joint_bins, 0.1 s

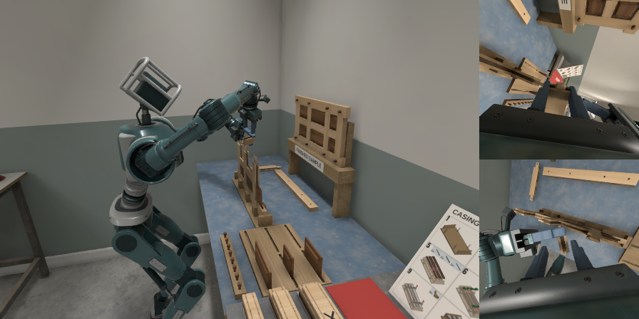R joints 128 26 -103 82 135 -74 28, 479 -19 412, 8 45 -89, 46 -81 -37, 44. L joints 71 42 -55 115 77 -48 99, 497 13 347, 46 -80 -38, 19 -33 92, 35. Torso joints 330. Base. Camera 164 -1221 692, 20 92 -33, 97 -23 -3

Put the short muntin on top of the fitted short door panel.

127 128 128 129 128 129 128 103 128 128 128 128 128 128 128 0 128 128 128 128
